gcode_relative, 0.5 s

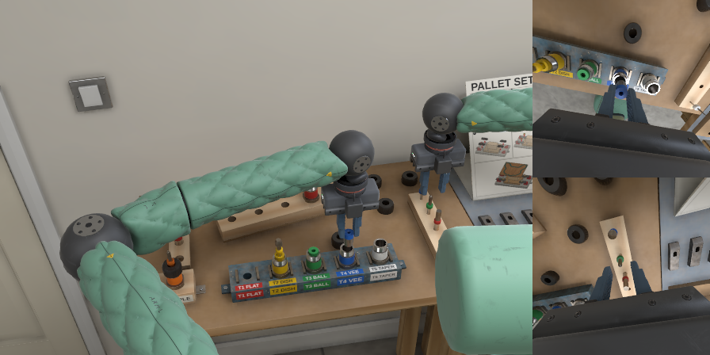R 746 -335 111, 0 0 -100, -20 -98 0, 33. L 668 -82 135, 0 0 -100, -20 -98 0, 20. Base. Camera -167 324 1041, 75 -21 -63, -32 -95 -7

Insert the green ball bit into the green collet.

T1 G91 G1 X0.8 Y2.3 Z1.1
T2 G91 G1 X0.8 Y2.5 Z-0.8 A0.0 B0.0 C0.0 S0.0
